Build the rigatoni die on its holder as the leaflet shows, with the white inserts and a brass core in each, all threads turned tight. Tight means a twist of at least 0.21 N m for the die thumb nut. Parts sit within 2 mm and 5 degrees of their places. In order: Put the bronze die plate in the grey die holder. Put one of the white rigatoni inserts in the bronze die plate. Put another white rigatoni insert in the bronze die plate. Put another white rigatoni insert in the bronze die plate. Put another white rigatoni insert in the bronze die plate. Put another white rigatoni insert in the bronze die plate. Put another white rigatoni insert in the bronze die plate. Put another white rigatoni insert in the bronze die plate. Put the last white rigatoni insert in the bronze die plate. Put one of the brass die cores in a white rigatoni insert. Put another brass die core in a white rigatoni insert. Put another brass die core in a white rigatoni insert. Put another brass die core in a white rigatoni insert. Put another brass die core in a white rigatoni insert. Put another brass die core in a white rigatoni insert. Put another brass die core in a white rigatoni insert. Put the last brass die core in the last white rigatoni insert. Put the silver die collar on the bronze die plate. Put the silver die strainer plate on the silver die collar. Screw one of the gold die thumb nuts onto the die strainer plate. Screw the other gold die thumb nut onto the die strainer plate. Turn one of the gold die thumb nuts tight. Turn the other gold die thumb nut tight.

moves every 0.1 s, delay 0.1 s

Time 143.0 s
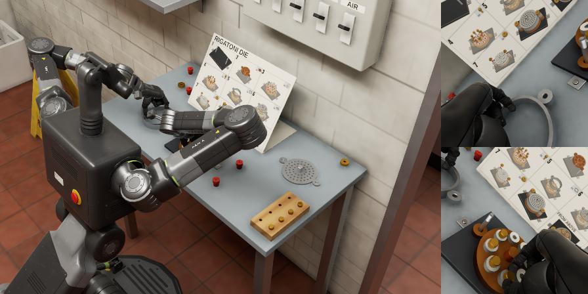C542 R474796581502600503557497582005t515531624i516557626m507545563r490543556l478542551e517718513 L439799633503600501412503453040t515491625i516416626m507456574r490460566l479461559e340740642

R500493498t500498500i500502500
R500485498t500498500i500502500
R501479497t500494500i499508499m500500502r500499502l500499501
R503478495t500489500i499514499r500499504l501498503
R508480492t500485500i499518500m500499507l501498506
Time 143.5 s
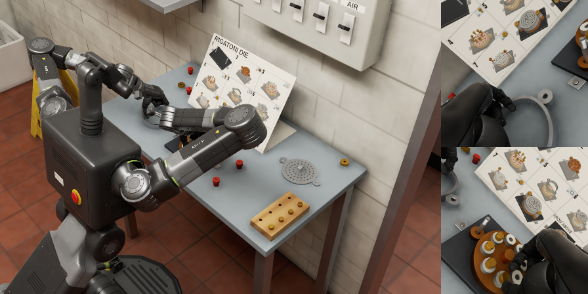C542 R475792580502600503557497582010t515527624i516561626m507545564r490542556l478542551e517716511 L439799633503600501412503453040t515491625i516416626m507456574r490460566l479461559e340740642

R513484488500501500500t500485500i500517500m500499504r500499506l500499504
R518487484500503500500t500491500m499500506l500500502e506495471
R523489480500504500500t500497500m499500505r500499505l500500502e506497466
R527492476500505500500i500501500r500500502e508501460
R532494471500506500500r500500502e508507455
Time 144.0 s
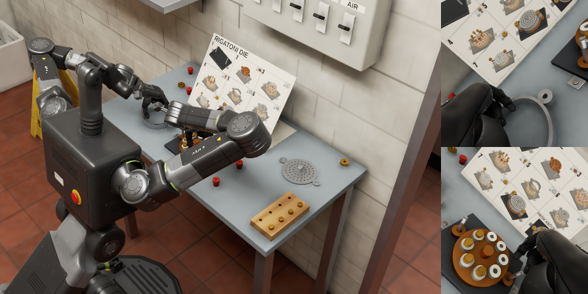C542 R482784574502600503559497580038t515510624i515582625m506544572r490540564l478540557e519713497 L439799633503600501412503453040t515491625i516416626m507456574r490460566l479461559e340740642

R536496468500508500500l501500501e508512450
R539498466499509501500l501500501e505515447
R541499464499510501500e501518446
R542499463499511500500l500499501e498520447
R542500462500512500500e494523450
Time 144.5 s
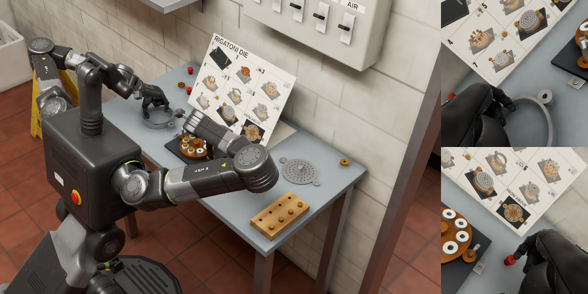C542 R501783558501600502570498571037t515511624i515582625m506544574r490540566l479540559e521720471 L439799633503600501412503453040t515491625i516416626m507456574r490460566l479461559e340740642

R542499463500513500500
R542499463499512500500
R542499464499512500500
R542500464499512500500
R542500464499512500500
